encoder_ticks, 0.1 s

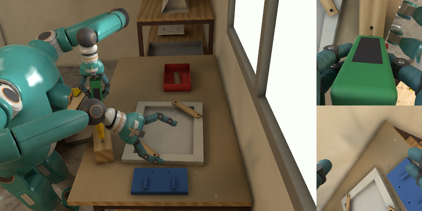R joints 56 98 -32 117 -109 43 10, 576 -336 272, 79 20 -58, -39 -57 -73, 99, tips 0 -59 146, 12 57 147, -12 58 147. L joints 116 43 -65 126 -71 92 -56, 292 15 238, 1 0 -100, -97 -25 -1, 35, tips 0 26 144, 12 -27 146, -12 -27 146. Torso joints 448. Base. Camera 623 -1105 870, -7 85 -52, 100 5 -5
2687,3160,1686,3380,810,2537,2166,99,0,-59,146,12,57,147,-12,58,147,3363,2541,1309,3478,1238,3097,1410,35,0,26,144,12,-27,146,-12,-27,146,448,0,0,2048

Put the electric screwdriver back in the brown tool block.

2687,3159,1685,3381,809,2537,2167,100,0,-59,146,12,58,147,-12,58,147,3381,2500,1283,3480,1212,3102,1450,20,0,-8,129,12,2,136,-12,1,136,448,0,0,2048
